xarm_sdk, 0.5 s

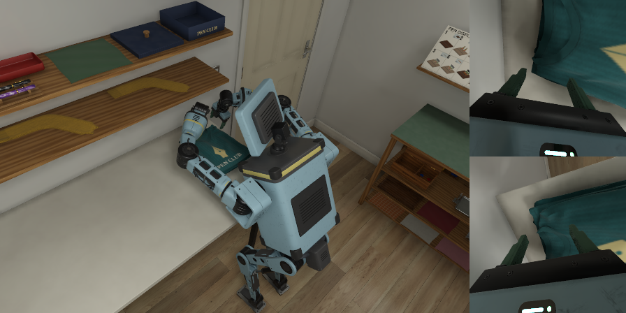R 650 -95 145, 30 1 -95, -95 -1 -30, 82. L 652 78 146, 30 0 -95, -95 0 -30, 82. Base. Camera -542 1008 1456, 49 -53 -70, -68 -73 8
right.set_servo_cartesian([650.0, -94.6, 145.4, -162.7, 0.2, -89.3])
right.set_gripper_position(634)
left.set_servo_cartesian([651.9, 78.1, 145.7, -162.6, -0.1, -89.8])
left.set_gripper_position(632)
base.move(0.0, 0.0, 0.0)

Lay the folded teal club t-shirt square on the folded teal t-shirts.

right.set_servo_cartesian([591.7, -95.9, 174.8, -161.1, 0.0, -89.3])
right.set_gripper_position(734)
left.set_servo_cartesian([593.5, 77.2, 175.1, -160.9, -0.4, -89.8])
left.set_gripper_position(732)
base.move(0.2, 0.0, 0.0)
